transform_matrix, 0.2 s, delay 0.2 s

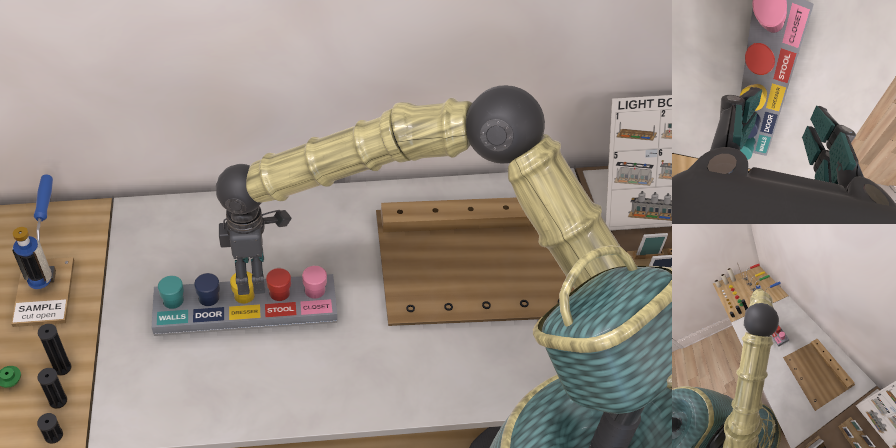R 773 129 182, 0 0 -100, -85 52 0, 66. Base. Camera -207 633 1551, 54 -39 -75, -59 -81 0
matrix: -0.519 -0.855 0.001 0.773 -0.855 0.519 -0.002 0.129 0.001 -0.001 -1.000 0.182; gripper: 0.066
base: 0.000 0.000 0.000

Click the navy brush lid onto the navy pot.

done
